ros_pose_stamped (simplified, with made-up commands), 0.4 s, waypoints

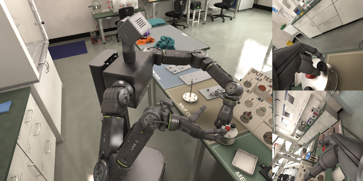R 476 -272 409, 69 73 5, 71 -65 -27, 81, tips 13 -10 103, 18 89 104, 3 90 105, -11 90 102, -24 88 86. L 538 22 96, 0 -1 -100, 21 98 -1, 6, tips -2 -26 105, 26 -51 105, 6 -38 58, -8 -35 52, -18 -34 47. Base. Camera 434 -729 852, -36 72 -60, 92 39 -8
right_pose: {position: {x: 0.4756, y: -0.2725, z: 0.4087}, orientation: {x: -0.666, y: -0.184, z: -0.619, w: 0.374}}
right_gripper: {position: 0.0806}
right_thumb: {thumb_x: 0.0125, thumb_y: -0.0104, thumb_z: 0.1033}
right_index: {index_x: 0.0178, index_y: 0.0890, index_z: 0.1043}
right_middle: {middle_x: 0.0033, middle_y: 0.0896, middle_z: 0.1053}
right_ring: {ring_x: -0.0106, ring_y: 0.0899, ring_z: 0.1022}
right_little: {little_x: -0.0237, little_y: 0.0878, little_z: 0.0858}
left_pose: {position: {x: 0.5380, y: 0.0219, z: 0.0962}, orientation: {x: -0.106, y: -0.994, z: 0.004, w: 0.001}}
left_gripper: {position: 0.0056}
left_thumb: {thumb_x: -0.0016, thumb_y: -0.0259, thumb_z: 0.1050}
left_index: {index_x: 0.0263, index_y: -0.0507, index_z: 0.1054}
left_middle: {middle_x: 0.0056, middle_y: -0.0376, middle_z: 0.0581}
left_ring: {ring_x: -0.0085, ring_y: -0.0349, ring_z: 0.0518}
left_little: {little_x: -0.0177, little_y: -0.0339, little_z: 0.0472}
base: {forward: 0.0000, left: 0.0000, turn_left: 0.000}

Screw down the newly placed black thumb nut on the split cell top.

right_pose: {position: {x: 0.4759, y: -0.2732, z: 0.4084}, orientation: {x: -0.666, y: -0.185, z: -0.619, w: 0.373}}
left_pose: {position: {x: 0.5380, y: 0.0211, z: 0.0957}, orientation: {x: -0.107, y: -0.994, z: 0.004, w: 0.001}}
left_gripper: {position: 0.0186}
left_thumb: {thumb_x: 0.0126, thumb_y: -0.0173, thumb_z: 0.1050}
left_index: {index_x: 0.0136, index_y: -0.0602, index_z: 0.1053}
left_middle: {middle_x: 0.0055, middle_y: -0.0377, middle_z: 0.0576}
left_ring: {ring_x: -0.0086, ring_y: -0.0348, ring_z: 0.0513}
left_little: {little_x: -0.0173, little_y: -0.0339, little_z: 0.0474}
base: {forward: -0.0001, left: 0.0001, turn_left: 0.000}
